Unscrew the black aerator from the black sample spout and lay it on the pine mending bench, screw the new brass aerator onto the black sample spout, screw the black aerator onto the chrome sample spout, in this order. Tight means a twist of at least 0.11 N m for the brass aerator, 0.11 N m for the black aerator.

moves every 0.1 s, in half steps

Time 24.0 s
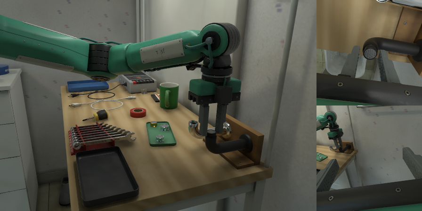C519 R476509257574507567567493427110e371571213 L533565394500600500596500527033e457531444

L497496500500610500500
L499498499499612499500
L499498499499612499500
L497496500500610500500
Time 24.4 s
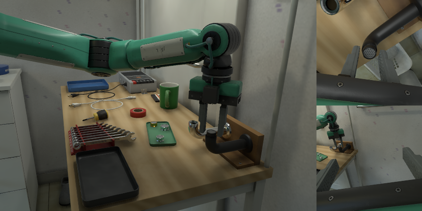C519 R476509257574507567567493427110e371572213 L534565394500600500585500447033e458528445

L497496500500610500500
L497498500499612499500
L499498499499612499500
L497496497499610499500
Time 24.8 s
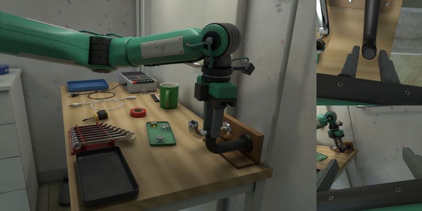C519 R476509257574507567567493427110e371572213 L534565394500600500517500402033e458526446

L496496499500610500500
L497496500500610500500
L499498499499610499500
L499498499499610499500
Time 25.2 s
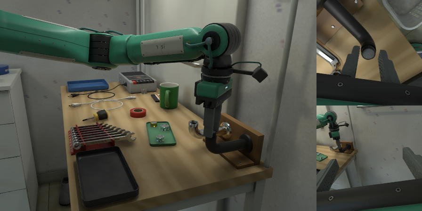C519 R476509257574507567567493427110e371571213 L533565394500600500439500420033e458524447

L497498500499612499500
L497496500500612500500
L497496500500610500500
L497498497499610499500
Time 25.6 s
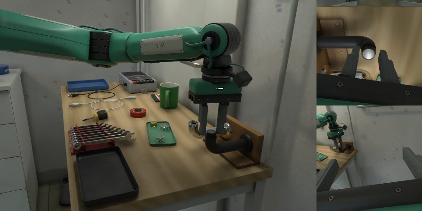C519 R476509257574507567567493427110e371571213 L533565395500600500402500481033e458522447

L497498497497612500500
L499496499500612500500
L497498500500610500500
L497498500499610499500
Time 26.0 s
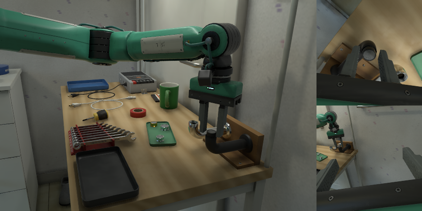C519 R476509257574507567567493427110e371571213 L533565394500600500420500560033e458521448

L497498500499610499500
L497496500500610500500
L499496499500606500500
L497498497500574500500
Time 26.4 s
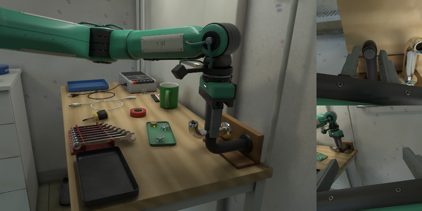C519 R476509257574507567567493427110e371571213 L534565394500600500496500600033e458520448

L496498499500538500467
L497496500500518500500
L499496499500508500500
hold
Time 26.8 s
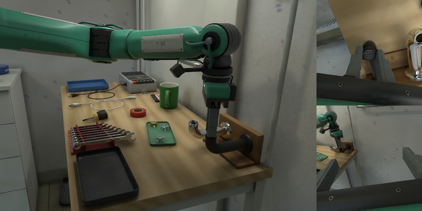C519 R476509257574507567568493427110e371571213 L533565395500600500508500600022e458519448

hold
hold
L497496497
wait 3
L497496497500456500500
L498496496500414500500
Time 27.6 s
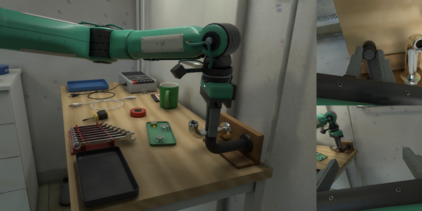C519 R476509257574507567567493427110e371572213 L533565395500600500486500599022e458519448

L497496497500396500500
L497496497501394499500
L499496499503394500500
L499496499501396501500
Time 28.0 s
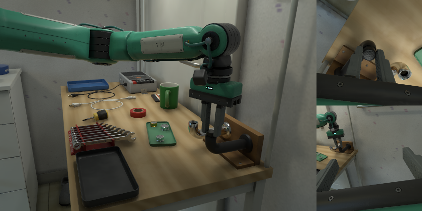C519 R476509257574507567567493427110e371571213 L533565394500600500420500560022e458521448

L499496499500396500500
L497496500500396500500
L497496500501396501500
L496496499501394501500
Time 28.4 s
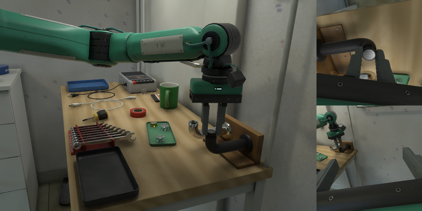C519 R476509257574507567567493427110e371571213 L534565394500600500401500487022e458522448

L496496499501394501500
L496496499501396501500
L496496499501396501500
L494496500501396501500
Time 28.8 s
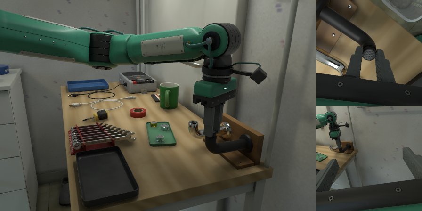C519 R476509257574507567568493427110e371571213 L534565394500600500439500421022e458523447

L493496499501396501500
L493496499501394501500
L493496499501394501500
L494496497501396501500
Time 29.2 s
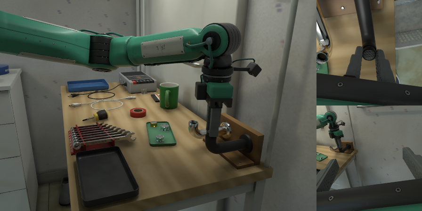C519 R476509257574507567568493427110e371572213 L534565395501600500513500401022e458525446

L494496497501396501500
L494496497501396501500
L494496497500396503500e504518487
L494496497500396503500
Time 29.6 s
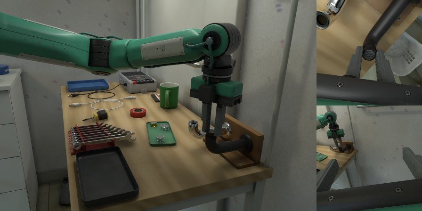C519 R476509257574507567567493427110e371571213 L534565395500600500573500432022e457527446

L493496496501396501500
L494496497501394501500
L496496496500394503500
L496496496499396501500
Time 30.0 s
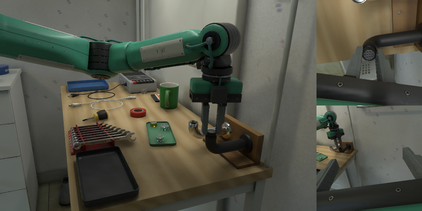C519 R476509257574507567567493427110e371571213 L534565395500600500599500513022e457530445

L496496496499396501500
L496496496500402503500
L497496497501440501500
L497498497500478500500
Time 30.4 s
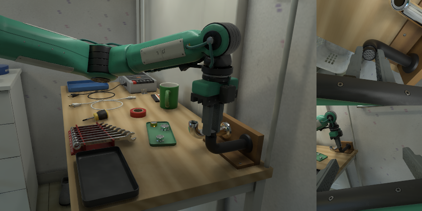C519 R476509257574507567567493427110e371571213 L533565395500600501577500564022e457532443

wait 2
L497496497
L497494497
L497490497
L497488497
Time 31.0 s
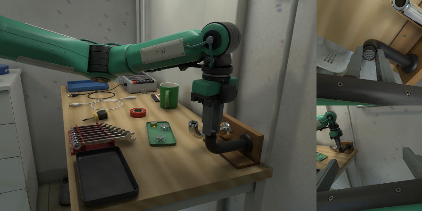C519 R476509257574507567567493427110e371571213 L533565395500600500576500565022e457532443

L497488497
hold
hold
hold
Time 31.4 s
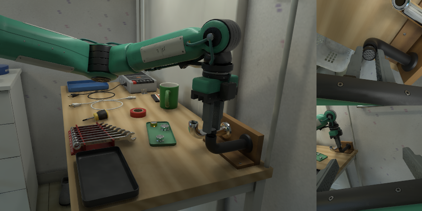C519 R476509257574507567567493427110e371571213 L533563394500600500576500565022e458532443

L483480501500506500500
L467466500500514500500
L446470502499522499500
L429486500500528500500
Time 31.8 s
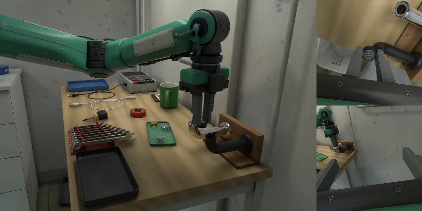C519 R476509257574507567568493427110e371571213 L525558395500600500584500555022e455530448

L422494501500532500500
L422502501499534501500
L429520500499532501500
L442542498499528501500
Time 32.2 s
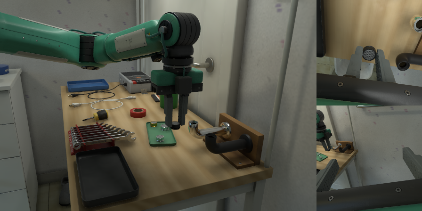C519 R475509257574507567567493427110e371571213 L510561395500600500594500533022e446526458

L460564499500522500500
L476580499500518500500
L486578500500514500500
L489566500500510500500
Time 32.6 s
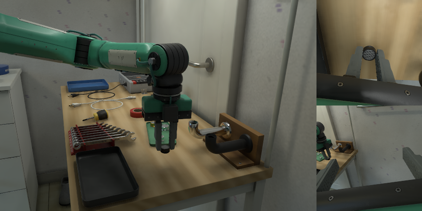C519 R476509257574507567567493427110e371571213 L506578395500600500598500521022e441527462

L490548499500508500500
L493532499500506500500
L494516500
hold
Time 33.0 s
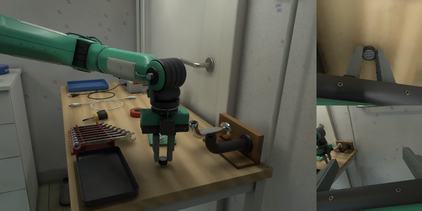C519 R476509257574507567567493427110e371571213 L505584395500600500598500518022e440529462

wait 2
L499498499
L499502499
L499506499
L497508500
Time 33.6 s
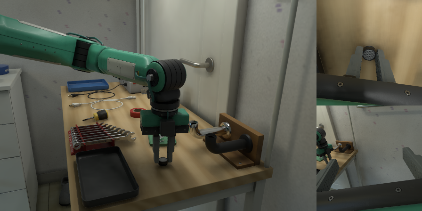C519 R476509257574507567567493427110e371571213 L505585395500600500598500518022e440529462

L497508500
L497498500
hold
L499498499
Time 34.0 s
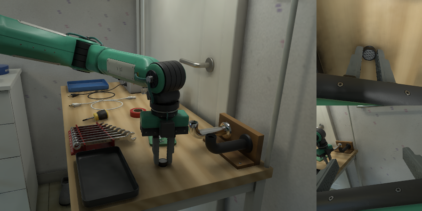C519 R476509257574507567567493427110e371571213 L505586395500600500598500518022e440529462

hold
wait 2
L499498499500500500521
hold
hold
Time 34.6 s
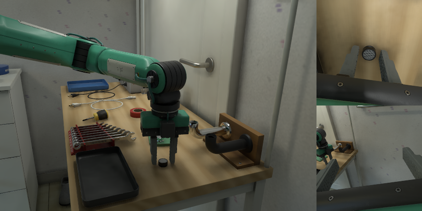C519 R476509257574507567567493427110e371571213 L505586395499600500598501518043e440529462

hold
hold
L497482503501502496500
L497460509501506490500
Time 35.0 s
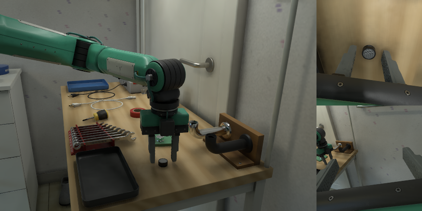C519 R476509257574507567567493427110e371571213 L505584396502600500599498516043e440528462

L498442517502512483500
L497432527505518477500
L496438540508522477500
L493458551512524481500
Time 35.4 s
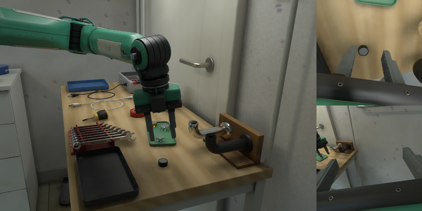C519 R475509257574507567568493427110e371571213 L505571403517598503598483502043e434515469

L489478558515526484500
L488490563516528485500
L487496567516528485500
L487496573515526484500
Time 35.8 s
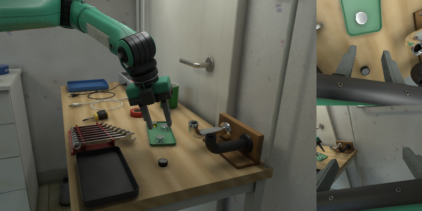C519 R476509257574507567567493427110e371571213 L503570417530595510594473479043e426495475

L484498578512522487500
L480502583511516494500
L479506587506506503500
L476510593500498511500
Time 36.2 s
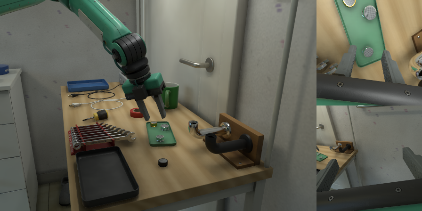C519 R476509257574507567567493427110e371571213 L500571435533593513591472469043e417473475

L476510590499494513500
L477508577500492511500
L482504560499494510500
L486502544499496507500
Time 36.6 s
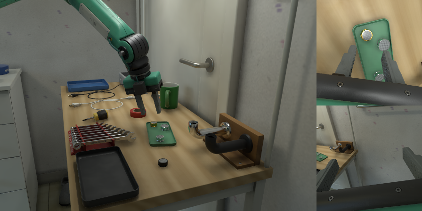C519 R476509257574507567568493427110e371571213 L496573451525596514594480474043e414466474

L491500527
L495500509501498501500
L496498502
hold
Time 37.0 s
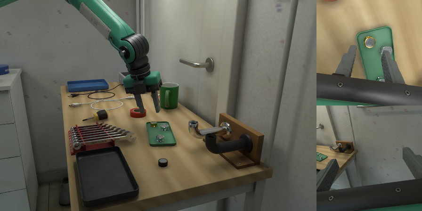C519 R476509257574507567567493427110e371571213 L495573454523596514595481474043e413465474

L499496499500500500492
L500500500497502503500
L501506501495506509500
L503512503493512516500
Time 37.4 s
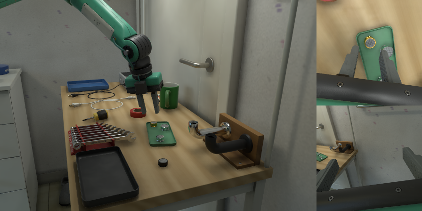C519 R476509257574507567567493427110e371571213 L496574454519597511595485472035e414466474

L507514504489516520500
L509518505487516523500
L507522504488516524497
L504524501491516519500
